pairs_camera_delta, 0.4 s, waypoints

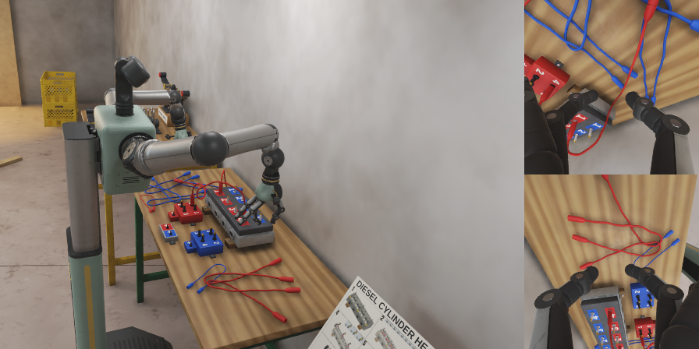R 14 160 1545, -9 92 37, -94 4 -34, 33, tips 0 -26 145, 23 102 129, 0 25 146, -23 102 129. L -393 -92 2293, 16 96 24, 36 -29 89, 34, tips 0 27 145, 23 -100 131, 0 -25 146, -23 -98 133. Base. Camera 1026, 9 -92 -38

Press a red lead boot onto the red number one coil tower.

R: position x=+1 y=+0 z=+1 rotation rx=+0.0 ry=+0.0 rz=+0.1 thumb thumb_x=+0 thumb_y=-1 thumb_z=+0 index index_x=+0 index_y=+0 index_z=+1 middle middle_x=+0 middle_y=+0 middle_z=+0 ring ring_x=+0 ring_y=+0 ring_z=+0 | L: position x=-3 y=+10 z=+15 rotation rx=+3.1 ry=-0.8 rz=+7.1 grip=+1 thumb thumb_x=+0 thumb_y=+0 thumb_z=+0 index index_x=+0 index_y=-3 index_z=-3 middle middle_x=+0 middle_y=+0 middle_z=+0 ring ring_x=+0 ring_y=-5 ring_z=-5 | base forward=+0 left=+0 turn_left=+0.0
